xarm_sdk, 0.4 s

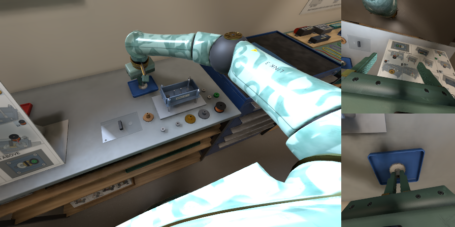R 667 -69 856, 25 6 -97, -21 98 0, 11. L 402 337 1105, 0 -1 -100, 1 100 -1, 110. Base. Head -21 55. Camera 169 -26 1279, 53 -20 -82, -36 -93 0
right.set_servo_cartesian([667.0, -68.8, 856.5, 179.8, 14.8, -167.8])
right.set_gripper_position(84)
left.set_servo_cartesian([402.3, 336.9, 1105.4, -179.5, 0.0, 179.5])
left.set_gripper_position(850)
base.move(0.0, 0.0, 0.0)
head.move(-21.0, 55.2)

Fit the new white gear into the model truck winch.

right.set_servo_cartesian([644.8, -84.0, 931.5, 179.9, 14.9, -170.1])
right.set_gripper_position(53)
left.set_servo_cartesian([402.1, 336.8, 1105.6, -179.5, 0.0, 179.5])
base.move(0.1, 0.1, 0.0)
